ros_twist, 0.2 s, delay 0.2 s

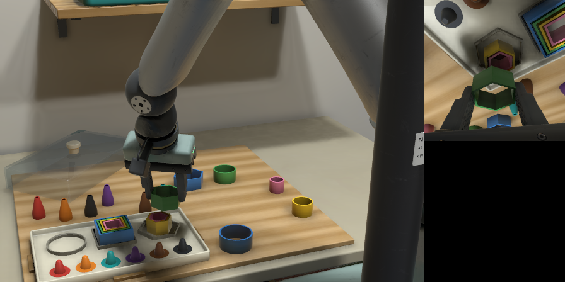R 415 255 86, 34 -17 -93, 49 87 2, 47. Base. Camera -519 507 537, 88 -32 -35, -34 -94 0

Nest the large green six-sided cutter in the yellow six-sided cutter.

twist: {linear: {x: -0.008, y: 0.008, z: -0.003}, angular: {x: -0.03, y: 0.01, z: -0.03}}
gripper: {position: 0.040}
cmd_vel: {linear: {x: 0.000, y: 0.000}, angular: {z: 0.00}}
